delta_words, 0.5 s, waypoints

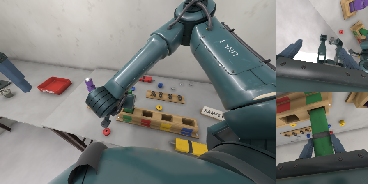R -52 338 300, 16 71 69, -97 0 23, 49. L -316 152 150, 0 100 0, 93 0 36, 110. Base. Head -21 45. Camera 502, 0 71 71, 100 0 0

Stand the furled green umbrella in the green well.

R down 34 away 1 tipaway 0 close 10 L right 0 B500500500
